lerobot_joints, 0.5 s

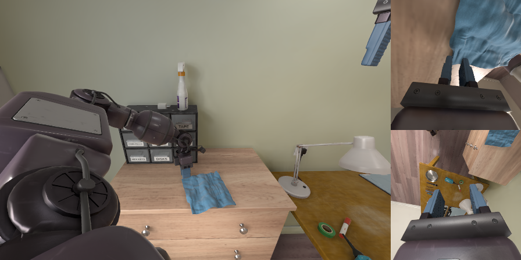R joints 132 41 -85 85 -46 96 -97, 471 38 512, -2 2 -100, 20 98 1, 55. L joints 50 95 -75 105 -77 60 -6, 443 493 41, -6 -16 -98, -38 -91 18, 18. Torso joints 298. Camera 130 69 497, 61 69 -40, 75 -66 0
{"right_j1.pos": 132.0, "right_j2.pos": 41.4, "right_j3.pos": -84.6, "right_j4.pos": 84.7, "right_j5.pos": -46.1, "right_j6.pos": 95.9, "right_j7.pos": -96.5, "right_grip.pos": 58, "left_j1.pos": 50.1, "left_j2.pos": 95.3, "left_j3.pos": -75.0, "left_j4.pos": 105.3, "left_j5.pos": -76.6, "left_j6.pos": 60.1, "left_j7.pos": -6.3, "left_grip.pos": 19, "t1.pos": 297.9}

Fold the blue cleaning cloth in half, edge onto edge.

{"right_j1.pos": 125.0, "right_j2.pos": 39.4, "right_j3.pos": -77.5, "right_j4.pos": 85.9, "right_j5.pos": -52.1, "right_j6.pos": 96.2, "right_j7.pos": -86.3, "right_grip.pos": 29, "left_j1.pos": 52.3, "left_j2.pos": 96.4, "left_j3.pos": -75.3, "left_j4.pos": 105.8, "left_j5.pos": -75.4, "left_j6.pos": 61.7, "left_j7.pos": -6.4, "left_grip.pos": 19, "t1.pos": 297.6}
